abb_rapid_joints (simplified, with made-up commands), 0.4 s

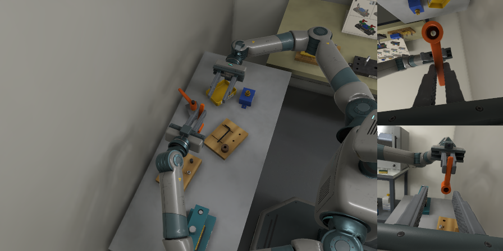R joints 74 64 -75 99 -9 55 94, 590 -194 300, 3 100 -2, 100 -3 -2, 50. L joints 80 32 -67 98 -55 44 -42, 614 -79 340, -3 -96 -27, 100 -4 4, 15. Torso joints 692. Camera 345 535 1370, 24 -46 -86, -93 -37 -6
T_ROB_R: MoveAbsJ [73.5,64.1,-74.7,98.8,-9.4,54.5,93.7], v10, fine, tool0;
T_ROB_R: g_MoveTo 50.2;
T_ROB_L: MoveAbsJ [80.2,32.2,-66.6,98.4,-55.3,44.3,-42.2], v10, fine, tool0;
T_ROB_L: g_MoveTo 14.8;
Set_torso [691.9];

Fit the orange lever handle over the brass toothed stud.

T_ROB_R: MoveAbsJ [71.6,59.0,-73.1,101.7,-7.4,46.6,90.9], v150, fine, tool0;
T_ROB_L: MoveAbsJ [80.4,30.9,-64.5,100.6,-53.8,39.5,-38.5], v150, fine, tool0;
T_ROB_L: g_MoveTo 0.1;
